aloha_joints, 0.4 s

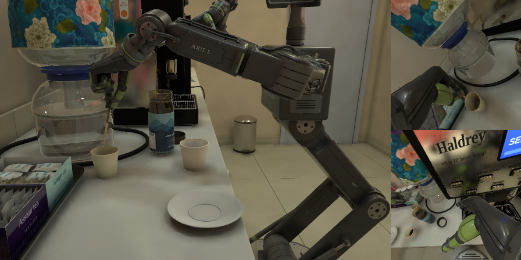R joints 113 44 -55 124 -84 90 -56, 354 -51 334, 5 74 -67, 93 -28 -23, 96, tips 15 -12 123, 21 106 124, 4 106 125, -13 107 122, -28 104 102. L joints 101 63 -81 72 102 -64 -22, 594 400 184, 19 -3 -98, -86 48 -18, 0, tips 15 -40 124, 17 -51 126, 7 -44 65, -10 -41 58, -22 -41 53. Torso joints 371. Camera 415 1186 345, -3 -96 -28, -100 4 0
[1.759, 1.104, -1.411, 1.262, 1.781, -1.112, -0.385, 0.00, 0.015, -0.040, 0.124, 0.017, -0.051, 0.126, 0.007, -0.044, 0.065, -0.010, -0.041, 0.058, -0.022, -0.041, 0.053, 1.965, 0.776, -0.968, 2.166, -1.467, 1.573, -0.972, 1.00, 0.015, -0.012, 0.123, 0.021, 0.106, 0.124, 0.004, 0.106, 0.125, -0.013, 0.107, 0.122, -0.028, 0.104, 0.102, 0.371]

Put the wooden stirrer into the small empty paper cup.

[1.754, 1.102, -1.411, 1.262, 1.768, -1.095, -0.375, 0.00, 0.017, -0.047, 0.122, 0.018, -0.044, 0.123, 0.007, -0.045, 0.065, -0.010, -0.042, 0.058, -0.021, -0.041, 0.053, 1.964, 0.776, -0.969, 2.166, -1.467, 1.573, -0.972, 1.00, 0.015, -0.012, 0.123, 0.021, 0.106, 0.124, 0.004, 0.106, 0.125, -0.013, 0.107, 0.122, -0.028, 0.104, 0.102, 0.371]
